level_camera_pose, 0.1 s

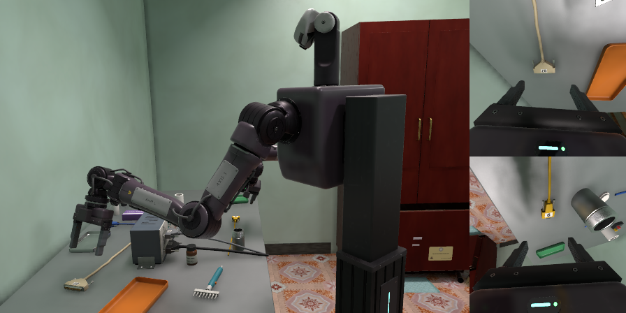R 15 470 1467, -23 78 57, -97 -24 -6, 82. L -453 448 973, -20 93 -31, 90 5 -43, 94. Base. Camera 566, -1 19 98, 100 3 0
R504618617477578557403476494082 L387612493480593469590505457094 B500500500

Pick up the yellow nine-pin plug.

R502620616478577560403475497082 L381617490484589457595501468094
